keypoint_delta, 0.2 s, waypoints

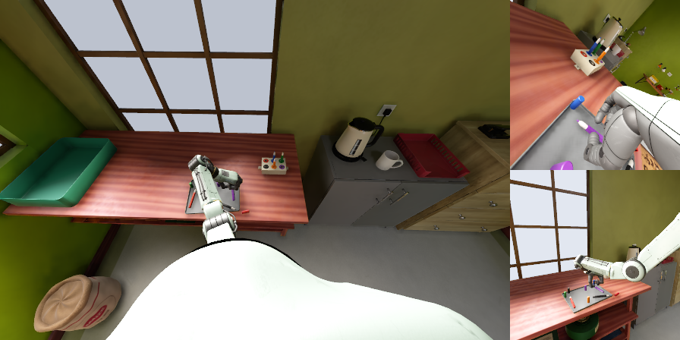R -131 828 523, 5 100 -8, 99 -4 13, 10, tips 22 35 129, 23 77 130, 8 53 89, -14 48 80. Camera 1650, 0 79 62, 100 0 0

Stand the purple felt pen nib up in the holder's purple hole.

R500514499495501500504501502t500500500i500500501m500500500r500500500
